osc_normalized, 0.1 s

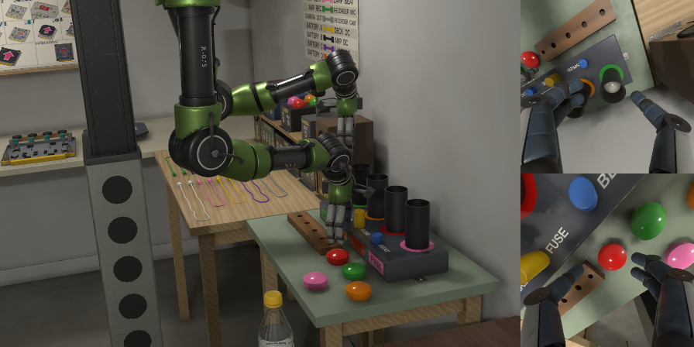R 410 -70 77, -1 0 -100, -63 -77 1, 67, tips 0 -43 146, 12 42 147, -12 41 146. L 532 167 230, 0 -2 -100, 53 85 -1, 67, tips 0 43 146, 12 -41 146, -12 -41 146. Base. Camera -149 -1471 713, 24 92 -30, 96 -27 -6

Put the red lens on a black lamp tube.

[-0.008, 0.000, -0.008, 0.000, 0.000, -0.011, -0.07, 0.000, 0.000, 0.000, 0.000, 0.000, 0.000, 0.000, 0.000, 0.000, -0.003, 0.000, 0.000, 0.000, 0.000, 0.000, -0.06, 0.000, 0.000, 0.000, 0.000, 0.000, 0.000, 0.000, 0.000, 0.000, 0.000, 0.000, 0.000]
